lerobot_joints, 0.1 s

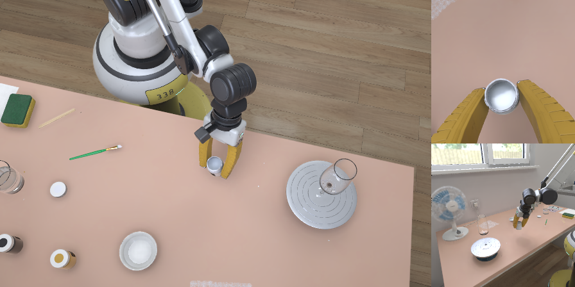R joints -6 15 144 -21 78 -108, 497 -43 93, 25 -32 -91, -89 -45 -8, 40. Torso joints 10. Camera 751 -205 971, -33 21 -92, 54 84 0
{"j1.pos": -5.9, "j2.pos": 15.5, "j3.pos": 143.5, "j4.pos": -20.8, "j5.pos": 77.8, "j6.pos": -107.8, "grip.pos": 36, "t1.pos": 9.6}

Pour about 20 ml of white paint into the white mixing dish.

{"j1.pos": 2.9, "j2.pos": 16.6, "j3.pos": 141.5, "j4.pos": -15.5, "j5.pos": 75.7, "j6.pos": -113.3, "grip.pos": 30, "t1.pos": 9.6}
